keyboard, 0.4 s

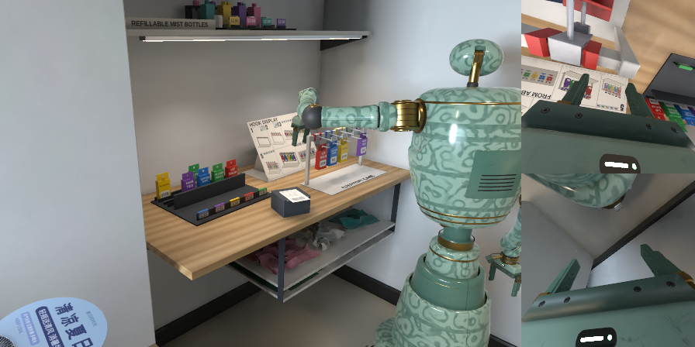R 1052 1032 1513, 0 100 0, -28 0 96, 110. L 183 481 1823, -13 99 11, -70 -1 -72, 66. Base. Camera 1500, 0 33 94, 100 -1 0

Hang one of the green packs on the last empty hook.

B -2 16 0.0
